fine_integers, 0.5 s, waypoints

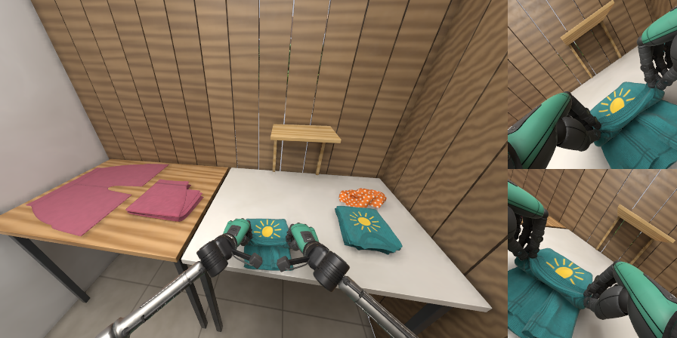R 518 -50 871, 38 20 -90, 89 18 41, 0, tips 16 40 124, 22 52 126, 4 50 125, -13 47 122, -27 49 110. L 513 99 870, 40 -15 -91, -91 10 -41, 0, tips 14 -38 125, 21 -51 126, 3 -51 126, -13 -47 122, -28 -49 110. Base. Camera 118 14 1392, 85 13 -50, 15 -99 -1
51785,-5027,87119,18136,22666,5988,0,1591,3968,12436,2192,5179,12594,439,5030,12527,-1284,4681,12188,-2722,4938,10951,51318,9895,86983,-19019,21650,-5641,0,1404,-3795,12468,2144,-5070,12576,295,-5147,12628,-1299,-4712,12188,-2785,-4861,10967,0,0,0

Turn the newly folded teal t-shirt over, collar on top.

48880,-5450,84937,17194,21657,7127,0,1733,5810,11715,2007,3977,12099,450,4538,12250,-1286,4682,12191,-2717,4934,10951,48152,9453,84900,-18146,20487,-6691,0,1682,-5927,11653,1977,-3826,12095,406,-4437,12278,-1299,-4706,12189,-2785,-4856,10967,-5,1,0
